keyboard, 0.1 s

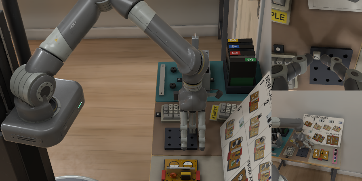R 121 1137 1200, 0 100 0, -8 0 -100, 15, tips 0 -20 176, 30 125 157, 0 18 178, -30 125 157. Camera 1180, -5 63 78, 100 7 0

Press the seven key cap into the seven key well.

> f2 w1
